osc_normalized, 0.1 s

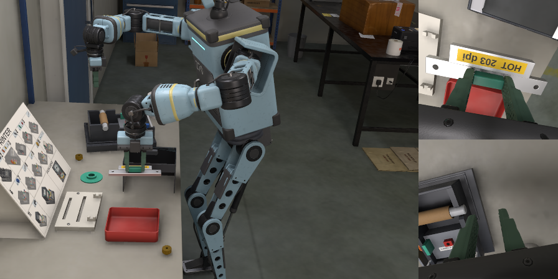R 506 -219 201, 0 0 -100, -5 -100 0, 30. L 459 432 143, 0 0 -100, -98 19 0, 39. Base. Camera 730 1852 959, -31 -84 -44, -95 31 7

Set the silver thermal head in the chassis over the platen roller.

[0.000, 0.000, 0.000, 0.000, 0.000, 0.000, 0.46, -0.026, -0.129, 0.079, -0.001, -0.005, -0.100, 0.46, 0.000, 0.000, 0.000]
